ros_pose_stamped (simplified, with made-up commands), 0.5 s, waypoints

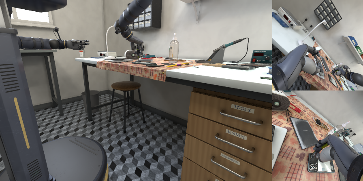R 582 -164 817, 15 -7 -99, 87 -46 17, 2, tips 15 38 124, 25 56 126, 6 54 124, -10 42 56, -22 42 51. L 470 230 905, 29 -96 0, -96 -29 0, 35, tips 15 -22 124, 24 -72 125, 6 -72 125, -10 -40 66, -22 -39 59. Base. Camera -283 -670 856, 82 49 -29, 52 -86 0
right_pose: {position: {x: 0.5822, y: -0.1636, z: 0.8171}, orientation: {x: 0.854, y: 0.514, z: 0.045, w: 0.071}}
right_gripper: {position: 0.0024}
right_thumb: {thumb_x: 0.0148, thumb_y: 0.0376, thumb_z: 0.1236}
right_index: {index_x: 0.0246, index_y: 0.0557, index_z: 0.1257}
right_middle: {middle_x: 0.0062, middle_y: 0.0542, middle_z: 0.1240}
right_ring: {ring_x: -0.0099, ring_y: 0.0423, ring_z: 0.0561}
right_little: {little_x: -0.0219, little_y: 0.0418, little_z: 0.0507}
left_pose: {position: {x: 0.4696, y: 0.2300, z: 0.9048}, orientation: {x: 0.567, y: -0.422, z: 0.570, w: 0.420}}
left_gripper: {position: 0.0349}
left_thumb: {thumb_x: 0.0154, thumb_y: -0.0221, thumb_z: 0.1241}
left_index: {index_x: 0.0236, index_y: -0.0720, index_z: 0.1252}
left_middle: {middle_x: 0.0060, middle_y: -0.0719, middle_z: 0.1253}
left_ring: {ring_x: -0.0097, ring_y: -0.0399, ring_z: 0.0657}
left_little: {little_x: -0.0216, little_y: -0.0385, little_z: 0.0593}
base: {forward: 0.0000, left: 0.0000, turn_left: 0.000}

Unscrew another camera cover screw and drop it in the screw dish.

right_pose: {position: {x: 0.5806, y: -0.1678, z: 0.8070}, orientation: {x: 0.735, y: 0.674, z: 0.049, w: 0.059}}
right_gripper: {position: 0.0000}
right_thumb: {thumb_x: 0.0168, thumb_y: 0.0505, thumb_z: 0.1186}
right_index: {index_x: 0.0218, index_y: 0.0471, index_z: 0.1226}
right_middle: {middle_x: 0.0061, middle_y: 0.0498, middle_z: 0.1220}
right_ring: {ring_x: -0.0101, ring_y: 0.0435, ring_z: 0.0556}
right_little: {little_x: -0.0214, little_y: 0.0413, little_z: 0.0509}
left_pose: {position: {x: 0.4713, y: 0.2292, z: 0.9041}, orientation: {x: 0.568, y: -0.421, z: 0.569, w: 0.420}}
left_gripper: {position: 0.0346}
left_thumb: {thumb_x: 0.0156, thumb_y: -0.0221, thumb_z: 0.1244}
left_index: {index_x: 0.0236, index_y: -0.0715, index_z: 0.1252}
left_middle: {middle_x: 0.0060, middle_y: -0.0720, middle_z: 0.1253}
left_ring: {ring_x: -0.0098, ring_y: -0.0399, ring_z: 0.0657}
left_little: {little_x: -0.0214, little_y: -0.0390, little_z: 0.0587}
base: {forward: 0.0000, left: 0.0000, turn_left: 0.001}
